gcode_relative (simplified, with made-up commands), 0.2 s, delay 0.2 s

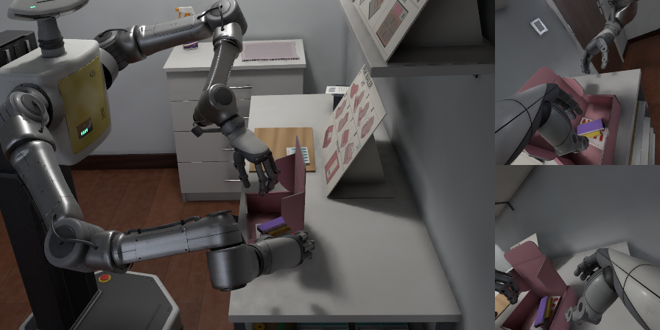R 739 -299 926, -24 85 -47, 96 28 0, 64, tips 12 11 134, 25 91 135, 6 91 135, -11 91 132. L 634 -114 942, 8 -2 -100, -89 46 -8, 42, tips 14 -21 134, 25 -80 136, 7 -80 136, -11 -80 131. Base. Camera 950 -1261 1659, -24 84 -48, 97 25 -5

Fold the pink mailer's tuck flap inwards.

T1 G91 G1 X0.0 Y0.0 Z0.0 A0.0 B0.0 C0.0 S64.6
T2 G91 G1 X3.7 Y-8.0 Z29.6 A-0.4 B-1.9 C8.3 S44.4
